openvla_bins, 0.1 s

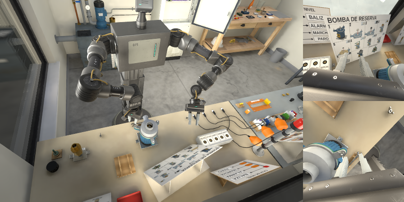R -128 135 1068, -11 64 76, -93 -33 15, 34. L 268 142 999, -9 100 -5, -99 -9 -6, 36. Base. Camera 1082, 11 -64 -76

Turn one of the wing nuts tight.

132 132 126 129 125 124 78 128 128 128 128 128 128 83 128 128 128
